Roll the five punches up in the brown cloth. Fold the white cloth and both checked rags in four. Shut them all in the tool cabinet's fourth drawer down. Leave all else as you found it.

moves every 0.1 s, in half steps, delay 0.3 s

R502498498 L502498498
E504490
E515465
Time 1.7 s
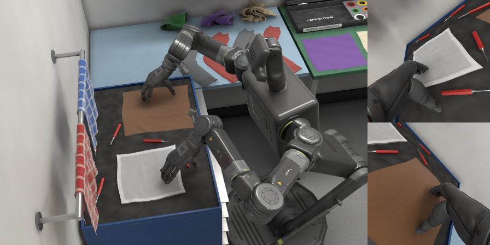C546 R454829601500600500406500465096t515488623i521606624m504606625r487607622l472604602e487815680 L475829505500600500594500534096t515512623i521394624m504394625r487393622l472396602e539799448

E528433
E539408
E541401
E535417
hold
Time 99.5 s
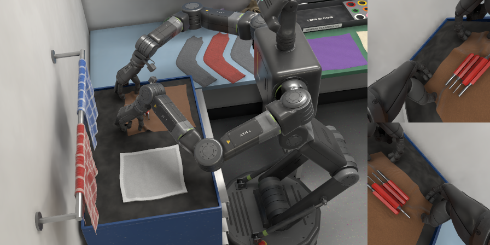C546 R422831609500600500408500462037t515521624i524574626m506571625r490541566l478539560e491790683 L428831562499600500599501487039t515482624i524429626m506428625r490460566l478461560e501802498

R508506503t501500500i500498500m500499500 L504506497t501492498i499507499m500505499r500500498l501500497
Rt501504499i499497499m500498499r500500498l501500499 L504506497t501489497i499508498m500506498r500500497
R506506503t501508498i499495499m500495498r500500497l501500497 L506504499t501490498l501499497
R508506503t501508498 L506504499m500503499r500500497l501500497
R508506503r500500497l501500497 L508502499500500500500t501497500m500502500r500500497l500500498
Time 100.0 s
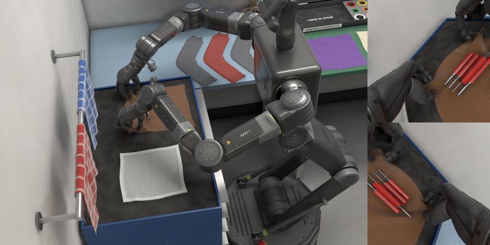C546 R423831610500600500408500462023t515528624i524567625m506565625r490541566l478539560e491790683 L429831562499600500599501486025t515476624i523437625m506435625r490460565l479461559e501802498

R508506503t500503500i500496500m500498500r500500497 Li500501500m500502500r500500497l500500498
R508506503l501501498 L506504499i500501501r500500497l500500498
Rt500500501r500500497l500500498 L506504499t500502501m500501501l500499498
R508508501t499499501m500500501l500500498 Lt500503501m500500501r499499498
R508508501t499498501i500498500r499501498l500501498 Lt500503501i501500501r499498500l500499500
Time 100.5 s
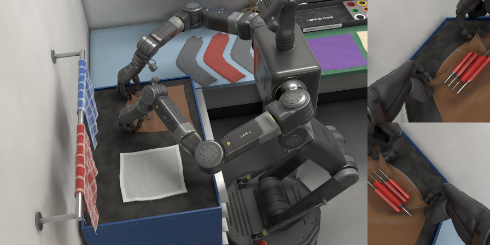C546 R424831610500600500408500462010t516536622i523563625m506560623r491540562l480539555e492790684 L430831561499600500599501487008t516466622i523443623m506441623r491460560l479460554e501803497

Rt499498501l500501500 L504506499l500500501
Rt500498501r499501501l500501501 Lt500503502r500500502l500500502
Rt500498501r500500502l500500502 Lm500500501r500500503l500501503
R504508501r500500503l500500502 Lt499503501r500500503
Rt500499500m500499500l500499503 Lt500502500i500501500m500502500r500500503l501501502
R504506501t501504499i499495499m500496499 L502506500t500496499i499504499m500505498r500500501
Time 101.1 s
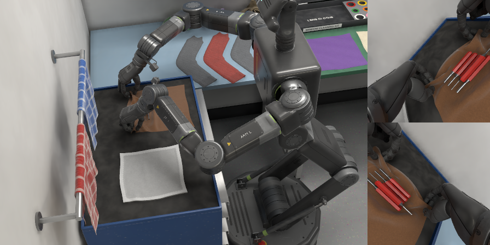C546 R424831610499600500408499462011t515535623i524563625m506560624r490541559l479540554e492790685 L430831561498600500599502487009t516467623i523445624m506441624r490459559l478459554e502803496

Rt501511496i499491498m500493498r500500499l501500499 L504504501t501489497i499507498m500507497r500500499l501500499
R504504501t502516494i498489497m499492497r500500497 Lt501485495i499508497m500508496r500500497l500499498
Rl501501498 L502500498t501487496i499506498m500506498
Ri499494498m500495498r500501497l500501498 L502500498r500500497l500499498
Rl500501498 L502502498i498506498m499504499l500499498
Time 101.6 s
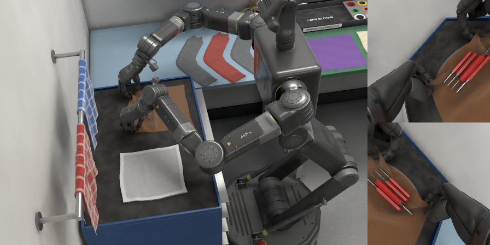C546 R424831610500600500408500462003t516539622i523559625m506556624r490541562l478540556e492790684 L430831561499600500599501487000t516463622i523448624m506446623r490459562l479461556e502803497

Rt501509497r500501497l500501498 Lt501488496i498507498m499505499r500499497l500499498
Ri499493498m499495498l500501498 L502502498t501487495m500505498l500499498
Rt500510497m499494498r500501498 L502502498i499508497m500505498
Lt502486495i499508497m500506498r500499499
Rt501511496i499492498 Li498508497
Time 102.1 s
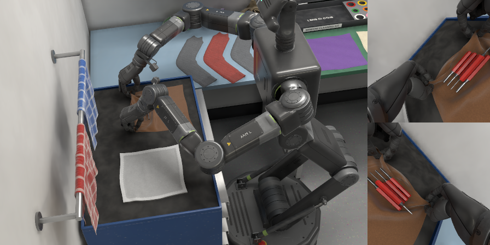C546 R425831610500600500408500462000t517543621i523556624m506554623r490542558l478541553e492790684 L430831561498600500599502487000t515461622i523449624m506449623r490459558l478459553e502803496

Rm500493497
Rt501512495i499492497 Lt501484494i498509497m499506497
Rm500492497 Li498509497
Ri498492497
Lm500507497
Rt501513495
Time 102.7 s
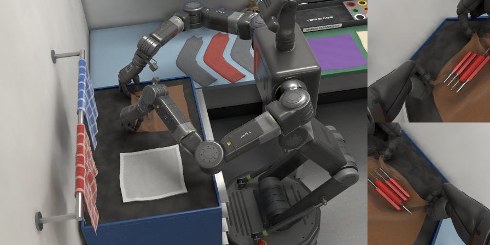C546 R424831610500600500408500462000t516543622i524555625m506553624r490543556l478542551e492790684 L430831561498600500599502487000t516462623i523450625m506450624r490457556l478458551e502803496

Lt502483494
Li498509496
R504502501 L504502499500500500500m498507496
R506498501500500502500m499492496 L504498499502500502500t501482493
R508494501497500506500 L508494499501500506500
R508488501497500510500 L510488499501500508500
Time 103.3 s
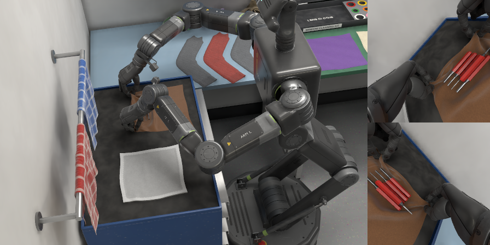C546 R425831610500600500408500462000t516543622i523554625m506553624r490543556l478542551e492790684 L430831561498600500599502487000t516462623i524451625m507451624r490457556l478458551e502803496

R510482501494500511500 L512484500501500510500
R512478502494502511500 L514480500502500512500
R512480502494502513500 L514482500502500514500
R512480502494500513500 L514482498502500514500
R514484502494500513500 L514484498502500514500
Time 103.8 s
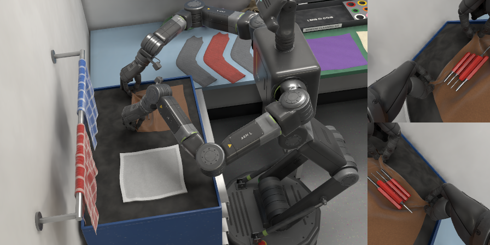C546 R426829611494600498408494462000t516543622i523554625m506553624r490543556l478542551e494790687 L431829561493600501599507487000t516461623i525451625m505452624r490457556l478458551e503803494

R516484502494500515500t501514494 L516484500502500514500
R516486502494500515500 L516486500502500514500
R516486502494500515500 L518488500502500514500
R516486500494500515500 L518488500502500516500
R518488500494500515500 L518488500502500516500
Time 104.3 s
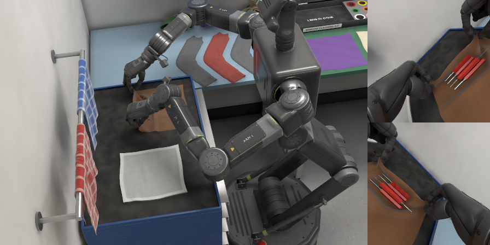C546 R428825611482598493409481463000t516543622i523554625m506553624r490543556l478542551e498791692 L434825562481598503597520487000t516461623i525451625m505452624r490457556l478458551e505805491

R518488500494500515500 L516488498502500516500
R520488501494500513500 L518488498502500516500
R518488502494500513500 L518490500502500514500
R516488500496500514500 L516490500502500512500
R512490500496500512500 L512492500503500510500
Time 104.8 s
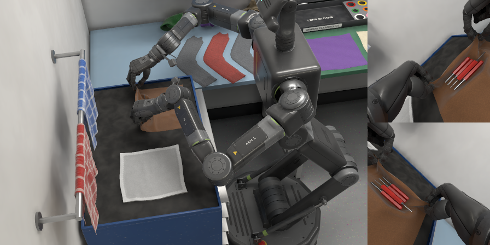C546 R431823612470595488412468465000t516543622i523554625m506553624r490543556l478542551e502793696 L437822562468595504594533488000t516461623i525451625m505452624r490457556l478458551e508807488

R510492499497500508500 L510494499501500508500
R506494501 L508496499
R504498501500500502500 L504496499499500504500
hold
R502498498
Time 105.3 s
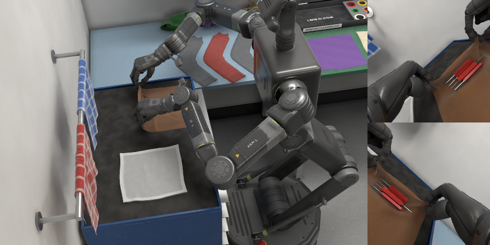C546 R434820612462591485416459466000t516543622i523554625m506553624r490543556l478542551e506794699 L440821562459591506590541488000t516461623i525451625m505452624r490457556l478458551e510810486

hold
hold
R508498499500500502500 L506498499
R512498500497500504500 L512498500501500504500
R518500502497500508500 L518500500501500506500e507504491
R520498503497500510500 L522500501501500510500e511506489
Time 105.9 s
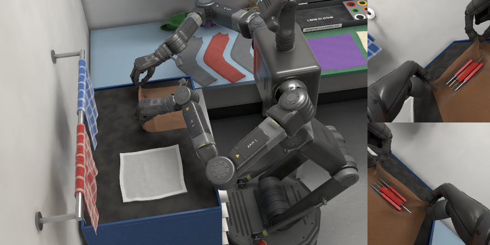C546 R434820612461591485416458466000t516543622i523554625m506553624r490543556l478542551e506794700 L440820562458591505590542488000t516461623i525451625m505452624r490457556l478458551e510810485

R522500501497498510500 L522500501503500510500
R522500501495498509500 L524500501503500510500
R524502501495500509500 L522502501503500510500
R524500501495500509500 L524502501501500510500
R522502503497500510500 L522504501501500510500
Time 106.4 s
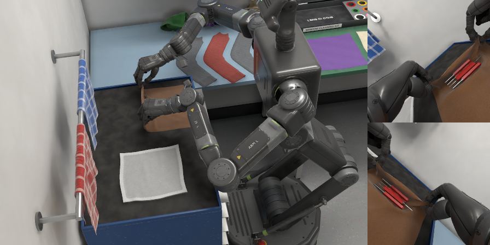C546 R437820612456588483418453467000t516543622i523554625m506553624r490543556l478542551e509795702 L443820563453588506587548488000t516461623i525451625m505452624r490457556l478458551e512811484

R522502503497500510500 L522502501501500508500
R522504501497500510500 L522504501501500508500
R522506501497500508500 L522506501501500508500
R520508501497500508500 L520510501501500508500
R520508501497500506500 L520510501501500508500
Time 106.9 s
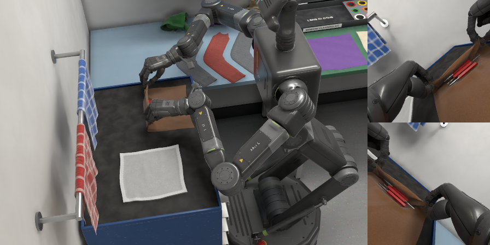C546 R442821613449584479423445468000t516543622i523554625m506553624r490543556l478542551e514798705 L448821563446584508583554489000t516461623i525451625m505452624r490457556l478458551e515815483

R518510500497500506500 L518510500501500506500
R518510500497498506500 L518510500501500506500
R518512502497498506500e513500508 L516512500501500506500
R518512502497500506500 L516512500e509510493
R516510500 L516512500501500504500e509506495
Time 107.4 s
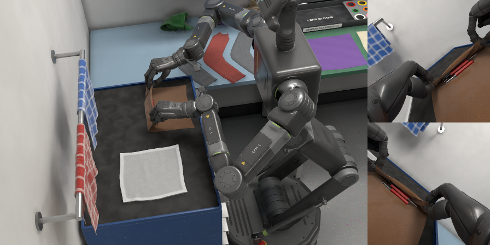C546 R446823613445580477426440470000t516543622i523554625m506553624r490543556l478542551e518800707 L452823564441580508580560489000t516461623i525451625m505452624r490457556l478458551e518819482

R514508500499500504500 L512506498501500504500e509504495
R510506499 L510508499
R506506499500500502500 L508504499500500502500
hold
R502500500
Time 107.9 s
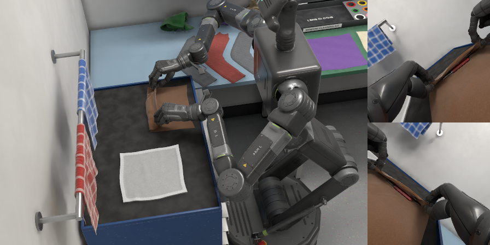C546 R450826614441577475429436471000t516543622i523554625m506553624r490543556l478542551e520801708 L456826564437578509577563490000t516461623i525451625m505452624r490457556l478458551e521821481

R502498500
hold
hold
hold
R504500499503500496500 L504502499499500496500
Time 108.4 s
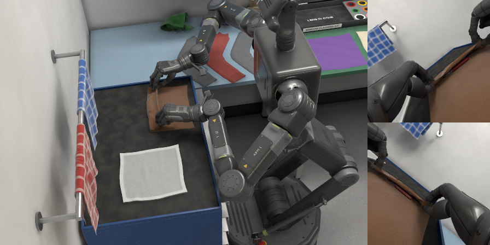C546 R450827614441577475429436471000t516543622i523554625m506553624r490543556l478542551e521801708 L457827564437577509576564490000t516461623i525451625m505452624r490457556l478458551e521822481

R506502497503500492500 L506504499499500492500
R508504497506500489500 L508506499499500490500
R508504497506500489500 L508506499499500490500
R510506499506500489500 L508506499497500490500
R508504499503500490500 L508504499497502490500
R506502499 L506502501
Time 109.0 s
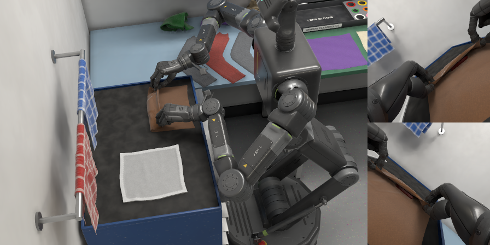C546 R451828614444580477426439470000t516543622i523554625m506553624r490543556l478542551e520801708 L457828564440580508579560490000t516461623i525451625m505452624r490457556l478458551e521822481

L504500499501500496500
R502498498502500498500
hold
hold
hold
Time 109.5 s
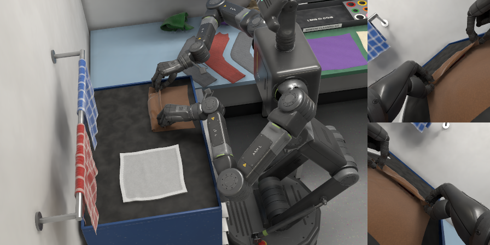C546 R453829614449583479423445468000t516543622i523554625m506553624r490543556l478542551e520800708 L459830565446584508583555488000t516461623i525451625m505452624r490457556l478458551e520821482

hold
hold
R500498500 L500500498
hold
hold
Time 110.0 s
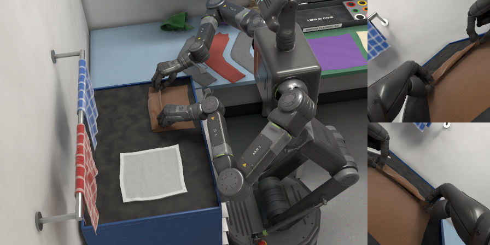C546 R453829614450584480422446468000t516543622i523554625m506553624r490543556l478542551e519799708 L459830565446584508583555489000t516461623i525451625m505452624r490457556l478458551e520821482

hold
R500498498500502498500t501511496i499493498m500494497 L500500498499500496500t501485494i496507497m500504497
R500496498503502494500t500501499i500501499m500502499r500498504l501499503 L500498498499500492500t500496498i499498500m501496500r500501504l501502502
R500494498504500488500t499489501i500509500m500510500r500497508l501497505 L500496498498500488500t499508501i500487501m501486502l501502506
R500494498506500483500t499485502i500512500m500513501r500499506l500498504 L500494498498500484500t499512502i501485501m501483502r500502507l501502507
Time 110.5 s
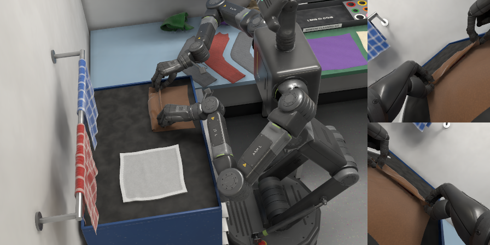C546 R453829614450584480422446468000t516543622i523554625m506553624r490543556l478542551e519799708 L459830565446584508583555489000t516461623i525451625m505452624r490457556l478458551e520821482

R500494498507500481500t499485502r500500503 L500492500496500481500t499513502i499486500m500487501l500501505
R501494496509500481500t499493501r500500502l500500502 L502494500497500479500t499512501i499494499r500501505
R503494496508500483500r500500502 L502496500497500479500t499511501r500500502l500500501
R504494499508500483500t500498500r500500502 L504496499497500479500t499509501e483480508
R504494499507500481500t500499500r500500502l500500502 L504496499496500481500t499508501r500500501
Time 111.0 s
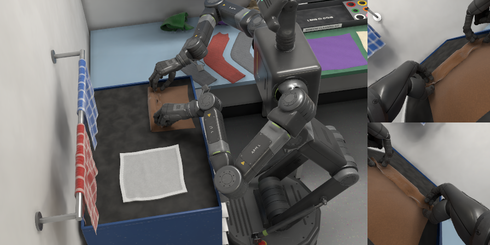C546 R453829615457589482418454467017t515532624i523564625m506564625r490541563l478539556e517797707 L459829564454589506588547488013t516465623i525437626m506437625r490459563l479461558e517819483

R504496497507500481500 L506496501498500482500
R506496497509500481500 L506498501498500482500
R510496499508500483500l501500501 L508496501498500482500
R514496500506500483500 L514496500496500481500t500501501
R518496500506500485500 L518494502498500484500t501497500
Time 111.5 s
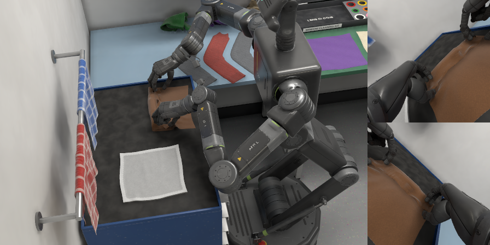C546 R454829615472595488412469465024t515527624i524567625m506566625r490540566l478539559e512795704 L460829565469595503594531487027t515475624i523434625m506433625r490460566l479461559e513815486

R522496501506500489500 L520494501498500486500t501495500
R522496501505500491500 L522496501499500490500
R524496499503500492500 L524496501499500492500t500497500
R522496501503500492500 L524498501499500494500
R524496501503500494500 L522496501499500494500
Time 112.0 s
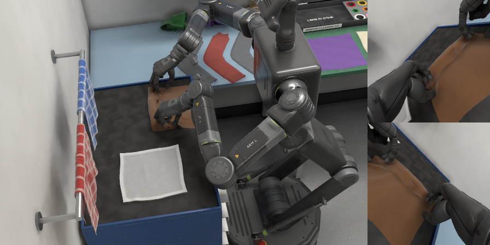C546 R457828615486599494408485463025t515527624i524567625m506566625r490540566l479539560e509793703 L464828565485599502598515486027t515475625i523434625m506433625r490460566l479461559e510813488

R522496501503500494500 L522496503499500492500
R522494501503500494500 L522494503499500492500
R522494501503500494500 L522494501499500494500
R522490501503500494500 L522490501499500496500e494490503
R522488499503500494500 L522488501501500496500e492488503
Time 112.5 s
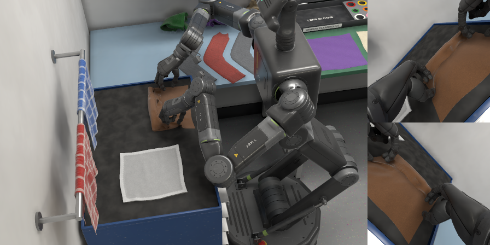C546 R463828616492600496408491463025t515527624i524567625m506566625r490540566l479539560e509792703 L469828566492600501599508486024t515473625i523434625m506433625r490460566l479461559e509812490

R520486501e500486502 L520486501501500496500e492484503
R518488500503500496500 L518488500501500496500e492482501
R518484500 L518484500499500496500e490474501
R520486501501500496500 L520486501499500496500e490474499
R518486500501500496500 L518486500e492474499
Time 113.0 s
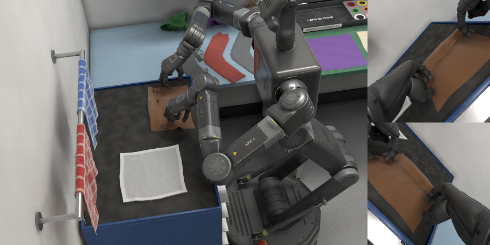C546 R468826616496600498407496463025t515527624i524567625m506566625r490540566l479539560e509790703 L474827566496600500599504486024t515473625i523434625m506433625r490460566l479461559e508811490

R514488500 L516490500500500498500e494476497
R512490498 L512492500500500498500e495476495
L508492499500500498500e495478495
R506496499500500498500 L504494499500500498500e496486497
Le500496500
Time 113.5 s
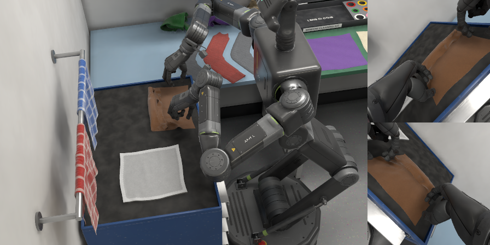C546 R471823617499600499407499463025t515527624i524567625m506566625r490540566l479539560e509788703 L478824567499600499599501486024t515473625i523434625m506433625r490460566l479461559e506805490

hold
hold
hold
hold
hold
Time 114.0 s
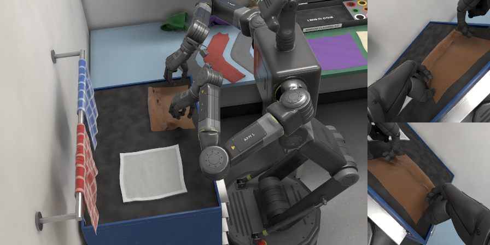C546 R473823617500600499407500463025t515527624i524567625m506566625r490540566l479539560e509787703 L479823567500600500599500486024t515473625i523434625m506433625r490460566l479461559e505802489

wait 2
R504498497t500494500i500506500m500506500 L502500498t500506500i500494500m500495500
R504500497t500488500i500512500m500512500 L504502499t500512500i500489500m500489500e499488494
R507502495502498500500t500488500i500512500m500512500 L504504499t500513499i500488500m500488500e499482492
R507504495m500508500 L504504499500500502500e499482490
R509504493 L506506499502500502500t500504500e503490492
R509506493 L506506497
R509506493 L506508497
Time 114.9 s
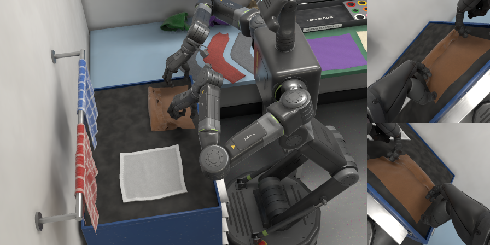C546 R473823616500600500407500462048t515515624i524579625m506578625r490540566l479539560e509788703 L479824567500600500599500486047t515484624i524422625m506422625r490460566l479461559e505800489

R509508495 L506508499500500502500
R509508495 L504508499
R506508497 L502508498
R504508497 L502510498
R502510498 L502510498
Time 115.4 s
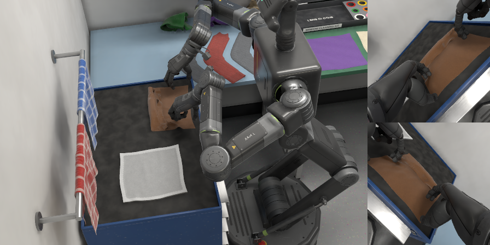C546 R475825615500600500407500462051t515514624i524580625m506580625r490540566l479539560e508788703 L480826567498600500599502487052t515487625i524420625m506420625r490460566l479461559e506800487

R502510498 L502508498
R500510498 L502508498
R500508498 L502506498
R502508498 L500506498
R502506498 L500504498
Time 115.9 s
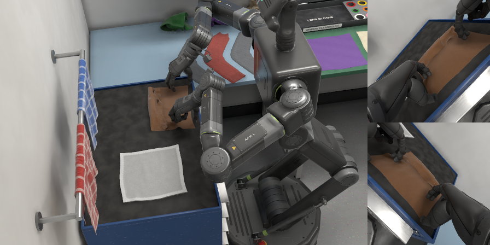C546 R475828615500600500407500462051t515514624i524580625m506580625r490540566l479539560e509790702 L480828567498600500599502487052t515487625i524420625m506420625r490460566l479461559e506801487

R502504498 L502504498
L502502498
hold
hold
R502500500
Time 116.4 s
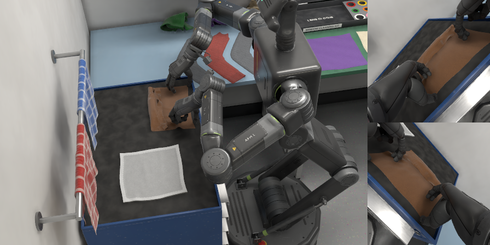C546 R475830615500600500407500462051t515514624i524580625m506580625r490540566l479539560e509791703 L480830567498600500599502487052t515487625i524420625m506420625r490460566l479461559e507802487

R502502500 L502502498
R502504498 L502504498
R500504498 L502506500
R500504498 L502506498
R502506498
L500506498
